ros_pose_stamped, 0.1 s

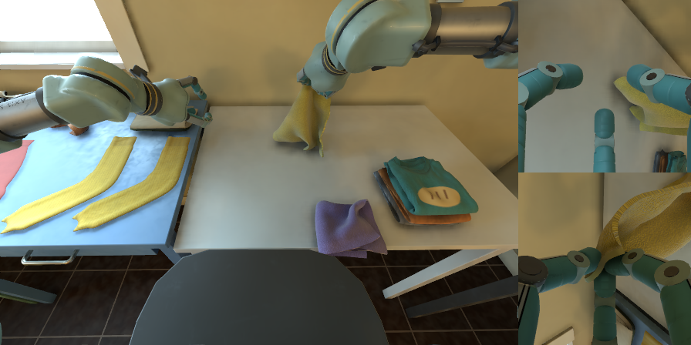R 599 -136 1058, 77 0 -63, -56 47 -68, 2, tips 0 -11 145, 5 5 144, -7 4 144. L 576 151 1001, 74 -36 -57, 52 -24 82, 40, tips 0 28 146, 24 -14 146, -24 -14 147. Base. Head 0 49. Camera 104 0 1291, 66 0 -75, 0 -100 0
right_pose: {position: {x: 0.5994, y: -0.1361, z: 1.0584}, orientation: {x: -0.464, y: 0.775, z: -0.221, w: 0.366}}
right_gripper: {position: 0.0019}
right_thumb: {thumb_x: 0.0000, thumb_y: -0.0110, thumb_z: 0.1450}
right_index: {index_x: 0.0052, index_y: 0.0053, index_z: 0.1440}
right_middle: {middle_x: -0.0071, middle_y: 0.0045, middle_z: 0.1441}
left_pose: {position: {x: 0.5760, y: 0.1506, z: 1.0010}, orientation: {x: 0.749, y: 0.474, z: 0.246, w: 0.393}}
left_gripper: {position: 0.0402}
left_thumb: {thumb_x: 0.0000, thumb_y: 0.0283, thumb_z: 0.1463}
left_index: {index_x: 0.0244, index_y: -0.0138, index_z: 0.1465}
left_middle: {middle_x: -0.0241, middle_y: -0.0142, middle_z: 0.1466}
base: {forward: 0.0000, left: 0.0000, turn_left: 0.000}
head: {pan: -0.001, tilt: 0.850}

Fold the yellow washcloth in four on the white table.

right_pose: {position: {x: 0.5750, y: -0.1224, z: 1.1046}, orientation: {x: -0.534, y: 0.718, z: -0.261, w: 0.363}}
right_gripper: {position: 0.0000}
right_thumb: {thumb_x: 0.0000, thumb_y: -0.0010, thumb_z: 0.1399}
right_index: {index_x: -0.0049, index_y: -0.0029, index_z: 0.1369}
right_middle: {middle_x: 0.0036, middle_y: -0.0023, middle_z: 0.1370}
left_pose: {position: {x: 0.5760, y: 0.1504, z: 1.0009}, orientation: {x: 0.749, y: 0.475, z: 0.245, w: 0.392}}
left_gripper: {position: 0.0404}
left_thumb: {thumb_x: 0.0000, thumb_y: 0.0278, thumb_z: 0.1459}
left_index: {index_x: 0.0246, index_y: -0.0137, index_z: 0.1467}
left_middle: {middle_x: -0.0243, middle_y: -0.0142, middle_z: 0.1467}
head: {pan: -0.001, tilt: 0.848}
